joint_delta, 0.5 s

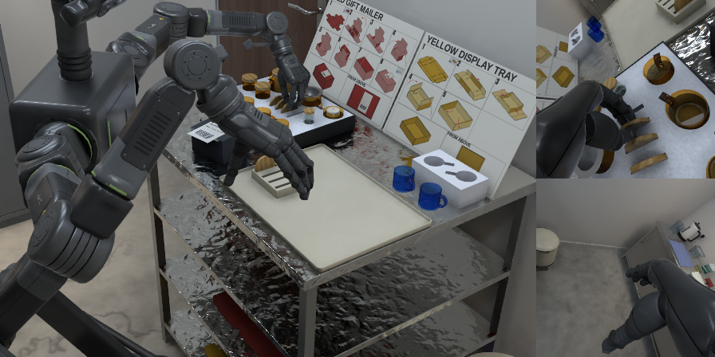R joints 110 63 -58 99 -96 107 -148, 428 -356 415, 0 0 -100, 100 0 0, 96, tips 15 -12 123, 21 106 124, 4 106 125, -13 107 122, -28 104 102. L joints 60 87 -69 61 130 -72 -81, 372 614 67, -2 1 -100, -69 72 2, 7, tips 14 -36 125, 23 -57 126, 6 -58 125, -11 -42 57, -22 -42 52. Torso joints 307. Base. Camera 550 -1325 1036, -10 84 -53, 99 12 0

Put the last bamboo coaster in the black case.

L511512511521487489523506t500503500i500496500m500498500r500502506l500500504 B500500500
